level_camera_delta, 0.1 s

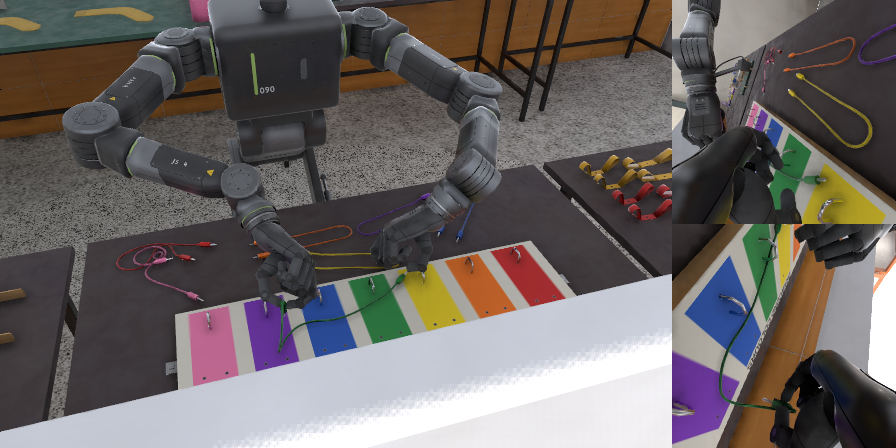R -92 641 542, -15 50 -85, 99 0 -17, 0, tips 17 34 107, 19 55 108, 7 44 66, -10 41 60, -21 41 54. L 106 690 671, -9 90 -42, 99 5 -12, 13, tips 17 -27 107, 17 -67 108, 6 -43 74, -10 -40 66, -21 -39 60. Base. Camera 748, -1 65 76, 100 1 0

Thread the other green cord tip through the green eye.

R500500500500500500501t500502499i500496497m500500501r500500500l500500500 L500499499503480501501t500500500i500500500m500500500r500500500l500500500 B500500500
